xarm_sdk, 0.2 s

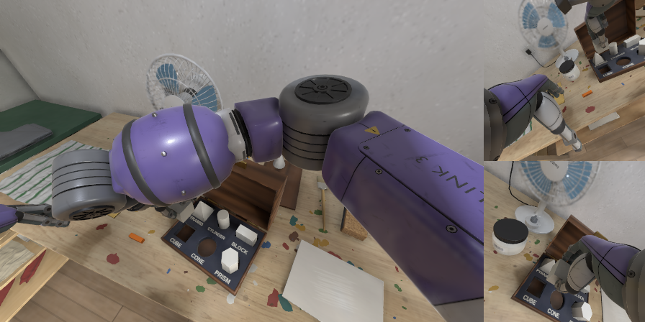R 381 145 303, 0 0 -100, 86 -50 0, 35, tips 15 22 124, 23 72 125, 6 72 125, -10 42 56. L 272 389 325, 0 0 -100, -96 29 0, 96, tips 15 12 123, 21 -106 124, 4 -106 125, -13 -107 122. Base. Head 0 43. Camera 142 0 670, 73 0 -68, 0 -100 0
right.set_servo_cartesian([380.7, 144.8, 302.9, -179.9, 0.1, 59.8])
right.set_gripper_position(309)
right.move_thumb(14.8, 22.5, 124.2)
right.move_index(23.4, 72.4, 125.2)
right.move_middle(6.3, 72.4, 125.4)
right.move_ring(-10.0, 42.0, 55.9)
left.set_servo_cartesian([271.7, 389.3, 324.6, -179.9, 0.0, -107.0])
left.set_gripper_position(850)
left.move_thumb(15.1, 12.0, 123.1)
left.move_index(21.1, -105.7, 124.2)
left.move_middle(4.0, -106.2, 125.3)
left.move_ring(-12.5, -106.9, 121.6)
base.move(0.0, 0.0, 0.0)
head.move(0.1, 43.1)

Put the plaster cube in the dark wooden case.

right.set_servo_cartesian([380.2, 156.7, 262.4, -180.0, -0.1, 59.9])
right.set_gripper_position(179)
right.move_thumb(16.3, 39.6, 120.2)
right.move_index(22.5, 63.3, 123.3)
right.move_middle(6.0, 63.6, 123.1)
right.move_ring(-9.9, 41.7, 56.6)
left.set_servo_cartesian([271.8, 389.1, 324.8, -179.9, 0.0, -107.1])
base.move(0.1, -0.2, 0.0)
